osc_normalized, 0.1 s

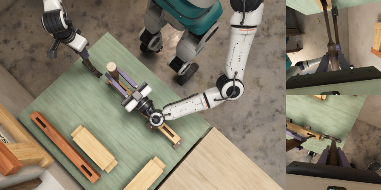R 514 -115 226, -5 4 -100, 22 -98 -5, 33. L 484 28 218, -3 -99 13, 100 -2 1, 34. Base. Camera 612 318 1144, -15 -14 -98, -69 72 0

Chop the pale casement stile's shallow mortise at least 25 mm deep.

[0.001, 0.000, -0.034, -0.007, 0.004, -0.001, 0.63, 0.000, 0.000, 0.000, 0.000, 0.000, 0.000, 0.62, 0.000, 0.000, 0.000]
